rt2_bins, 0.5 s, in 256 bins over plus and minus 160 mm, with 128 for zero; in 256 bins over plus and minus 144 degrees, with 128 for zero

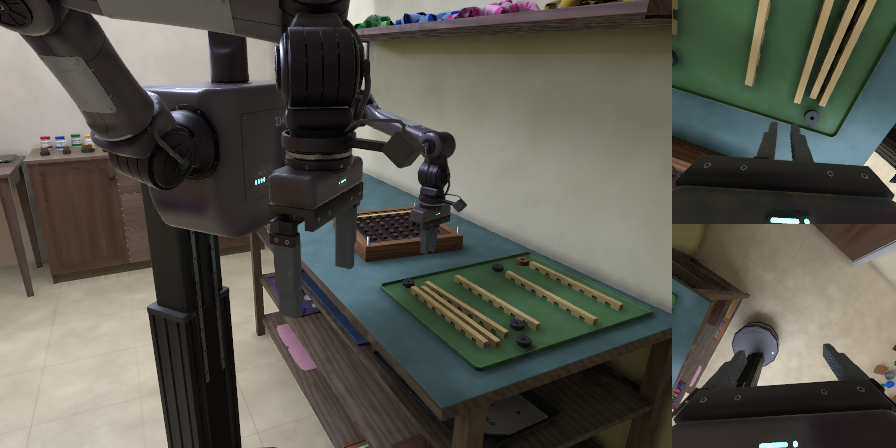R 433 -358 389, 0 0 -100, 0 -100 0, 110. L 345 443 107, 0 0 -100, -43 -90 0, 18. Base. Camera 642 -752 608, -41 85 -34, 90 44 0

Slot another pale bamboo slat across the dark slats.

0 128 127 128 128 128 128 0 183 71 111 128 128 120 213 128 128 128
